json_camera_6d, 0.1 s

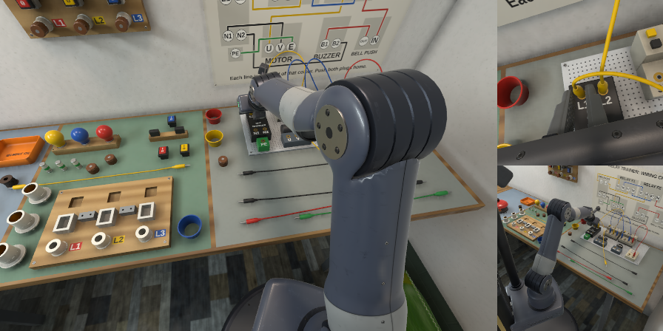R 11 -186 755, -15 -3 99, 97 -17 14, 17. Base. Head 20 52. Camera 545, 0 -61 -79
{"arm": {"position": [0.011, -0.186, 0.755], "rotation": [-0.168, -0.984, -0.053, 0.975, -0.174, 0.139], "gripper": 0.017}, "base": [0.000, 0.000, 0.000], "head": [0.347, 0.908]}

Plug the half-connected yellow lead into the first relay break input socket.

{"arm": {"position": [0.012, -0.185, 0.755], "rotation": [-0.168, -0.984, -0.052, 0.975, -0.174, 0.140], "gripper": 0.025}, "base": [0.000, 0.000, 0.000], "head": [0.347, 0.908]}
